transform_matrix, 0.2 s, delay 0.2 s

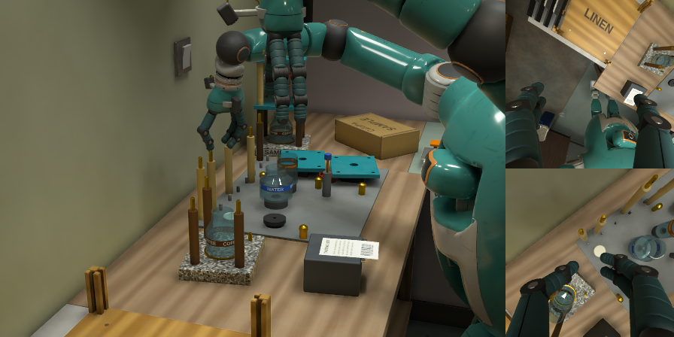R 513 -411 217, 12 -26 -96, -88 -48 2, 31, tips 0 -25 146, 12 23 146, -12 23 147. L 492 186 468, 0 0 -100, 0 -100 0, 126, tips 0 75 145, 12 -74 147, -12 -74 147. Base. Camera 671 1088 703, -14 -93 -34, -99 16 -1
right matrix: 0.463 -0.879 0.116 0.513 -0.839 -0.477 -0.261 -0.411 0.285 0.023 -0.958 0.217; gripper: 0.031; thumb: 0.000 -0.025 0.146; index: 0.012 0.023 0.146; middle: -0.012 0.023 0.147
left matrix: 1.000 0.000 0.000 0.492 0.000 -1.000 0.001 0.186 0.000 -0.001 -1.000 0.468; gripper: 0.126; thumb: 0.000 0.075 0.145; index: 0.012 -0.074 0.147; middle: -0.012 -0.074 0.147
base: 0.000 0.000 0.000

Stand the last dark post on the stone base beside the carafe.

right matrix: 0.440 -0.880 0.177 0.477 -0.799 -0.474 -0.370 -0.507 0.409 0.022 -0.912 0.223; middle: -0.012 0.023 0.146
left matrix: 1.000 0.000 0.000 0.492 0.000 -1.000 0.002 0.187 0.000 -0.002 -1.000 0.468
